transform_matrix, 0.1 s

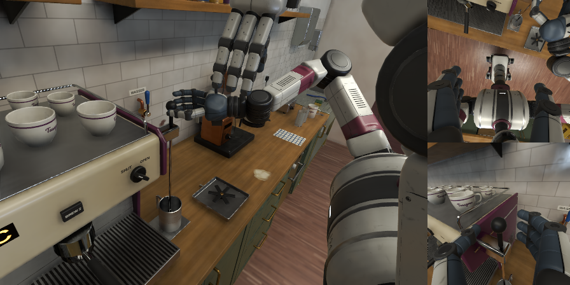R 616 -93 502, 92 36 -14, 37 -93 0, 66, tips 0 -42 145, 23 41 147, 0 41 147, -23 41 146. L 388 42 676, 0 0 -100, 0 -100 0, 126, tips 0 76 145, 23 -74 147, 0 -74 147, -23 -74 147. Camera 276 436 774, 32 -79 -52, -90 -43 11
right matrix: 0.128 0.368 0.921 0.616 0.054 -0.930 0.364 -0.093 0.990 0.003 -0.139 0.502; gripper: 0.066; thumb: 0.000 -0.042 0.145; index: 0.023 0.041 0.147; middle: 0.000 0.041 0.147; ring: -0.023 0.041 0.146
left matrix: 1.000 0.000 0.001 0.388 0.000 -1.000 -0.001 0.042 0.001 0.001 -1.000 0.676; gripper: 0.126; thumb: 0.000 0.076 0.145; index: 0.023 -0.074 0.147; middle: 0.000 -0.074 0.147; ring: -0.023 -0.074 0.147

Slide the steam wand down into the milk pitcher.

right matrix: 0.128 0.367 0.921 0.593 0.053 -0.930 0.363 -0.102 0.990 0.003 -0.139 0.512; thumb: 0.000 -0.043 0.145; index: 0.023 0.042 0.147
left matrix: 1.000 0.000 0.001 0.387 0.000 -1.000 -0.001 0.042 0.001 0.001 -1.000 0.676
